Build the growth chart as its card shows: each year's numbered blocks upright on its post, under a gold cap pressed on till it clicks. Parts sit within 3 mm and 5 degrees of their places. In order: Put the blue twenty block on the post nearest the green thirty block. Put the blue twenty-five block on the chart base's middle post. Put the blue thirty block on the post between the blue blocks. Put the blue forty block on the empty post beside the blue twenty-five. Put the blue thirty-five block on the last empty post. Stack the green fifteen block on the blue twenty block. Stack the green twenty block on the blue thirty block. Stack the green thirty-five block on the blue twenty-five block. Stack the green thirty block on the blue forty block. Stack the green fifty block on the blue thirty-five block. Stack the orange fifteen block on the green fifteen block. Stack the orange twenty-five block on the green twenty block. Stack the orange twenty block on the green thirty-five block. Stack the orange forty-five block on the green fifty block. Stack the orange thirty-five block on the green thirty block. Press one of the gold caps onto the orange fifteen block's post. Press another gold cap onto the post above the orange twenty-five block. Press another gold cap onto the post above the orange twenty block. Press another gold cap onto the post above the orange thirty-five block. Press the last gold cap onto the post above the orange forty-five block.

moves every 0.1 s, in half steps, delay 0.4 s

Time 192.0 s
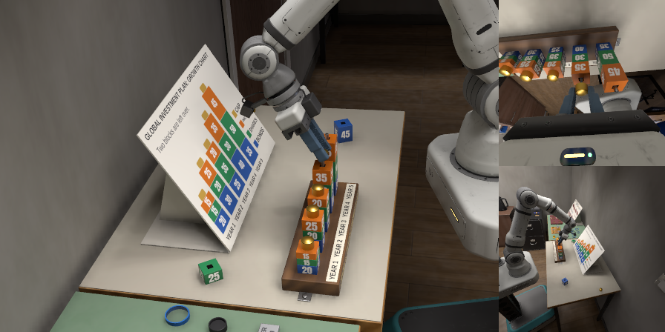C533 R525680526548587487525501597023e570574542

R500510500
R500510500
R500510500
R500508500
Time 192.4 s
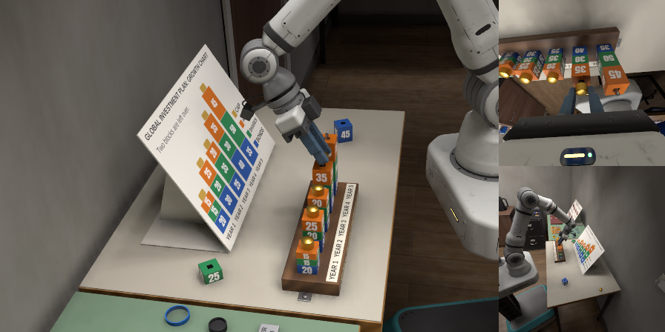C533 R525682526548586487525501597023e569574542

R500508500
R500510500
hold
hold
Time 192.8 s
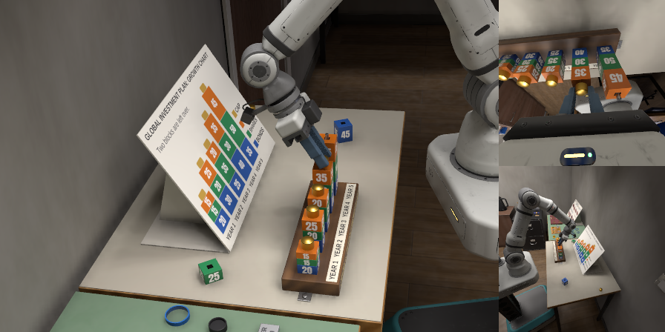C533 R525684526549586487525501597023e568575542

R500504500
R500502500500500500514
R500500500500500500513
hold
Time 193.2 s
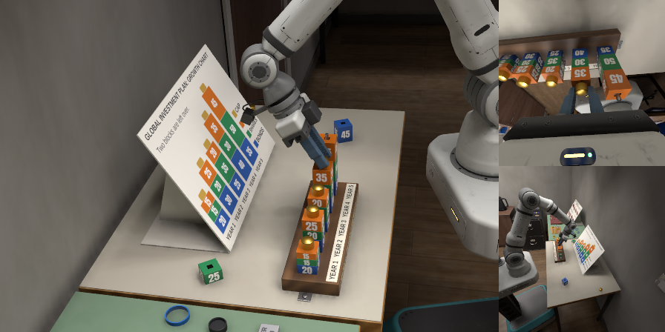C533 R525684526549586487525501597023e568575542

hold
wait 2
R500496500
R500480500
R499460502
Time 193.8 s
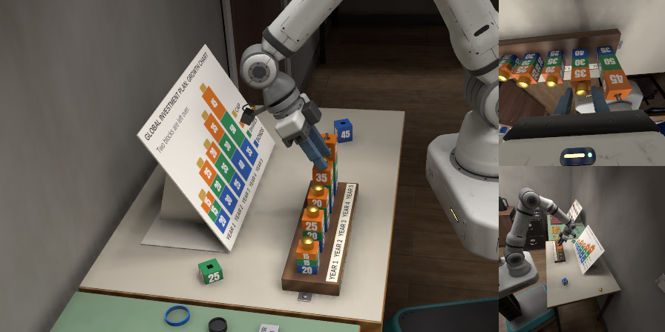C533 R525684526549586487525501597036e568575542

R498442510
R495434524500498500500
R484436556500492500500
R475444589500488500500
R467456614500486500500
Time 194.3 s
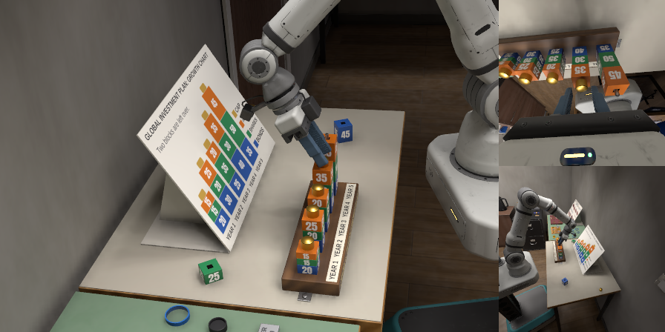C533 R525680526549586487525501597036e570574542

R464464626500486500500
R463472629500484500500
R461480633503484499500
R460486635503482499500
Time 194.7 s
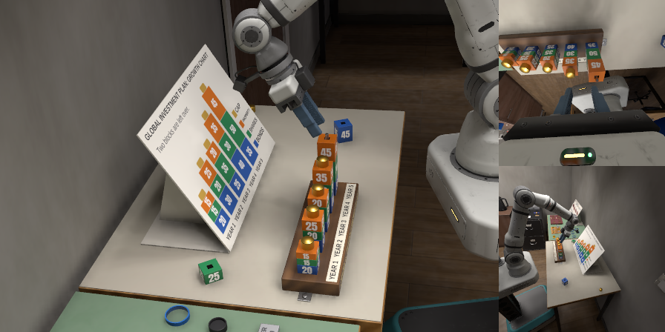C533 R522668536549587489520501598036e574572546

R460490635502482501500
R462496636500484500500
R462502636502484501500
R460510635502482501500
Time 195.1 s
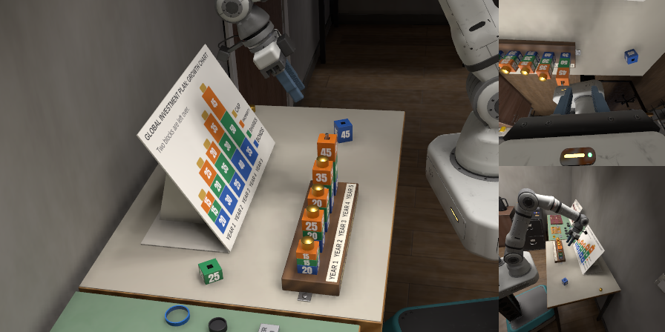C533 R515661561549587493511502599036e570574553

R460514635502482501500
R461522633502484501500
R461530633502484501500
R460540631500484500500
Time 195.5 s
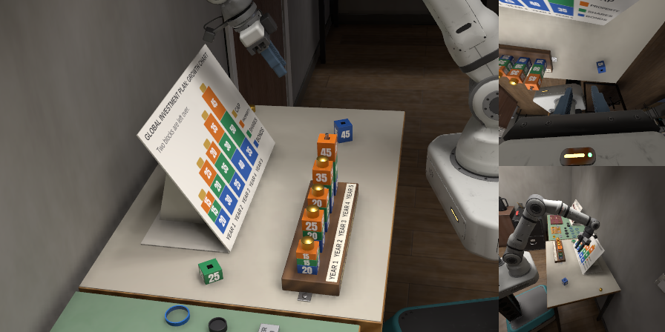C533 R507660588550587499500501600036e562580563

R461550627500484500500
R464566621502484501500
R466578611502484501500
R469594598502486501500
